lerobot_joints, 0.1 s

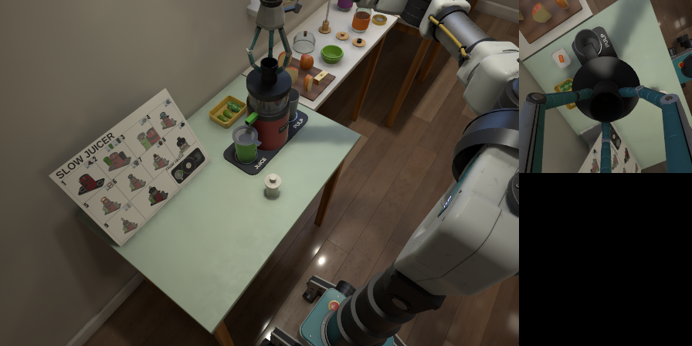R joints 86 46 -80 89 86 -96 -83, 641 -301 324, 0 0 -100, -57 82 0, 47, tips 0 -28 198, 26 16 199, -26 16 199. Torso joints 466. Base. Camera 105 367 990, 37 -43 -82, -76 -65 0
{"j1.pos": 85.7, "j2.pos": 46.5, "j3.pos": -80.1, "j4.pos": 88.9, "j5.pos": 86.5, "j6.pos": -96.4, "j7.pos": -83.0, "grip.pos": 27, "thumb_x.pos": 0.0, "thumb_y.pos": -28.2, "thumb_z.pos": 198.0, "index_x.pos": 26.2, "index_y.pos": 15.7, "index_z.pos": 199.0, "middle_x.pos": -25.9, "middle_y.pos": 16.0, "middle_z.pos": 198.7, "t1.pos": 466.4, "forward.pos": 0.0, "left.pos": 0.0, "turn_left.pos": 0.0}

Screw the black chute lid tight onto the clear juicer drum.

{"j1.pos": 85.4, "j2.pos": 46.3, "j3.pos": -80.1, "j4.pos": 88.7, "j5.pos": 86.3, "j6.pos": -96.3, "j7.pos": -79.8, "grip.pos": 18, "thumb_x.pos": 0.0, "thumb_y.pos": -1.7, "thumb_z.pos": 189.7, "index_x.pos": -12.8, "index_y.pos": -4.6, "index_z.pos": 183.1, "middle_x.pos": 12.9, "middle_y.pos": -4.1, "middle_z.pos": 183.8, "t1.pos": 466.3, "forward.pos": -0.1, "left.pos": -0.1, "turn_left.pos": 0.0}
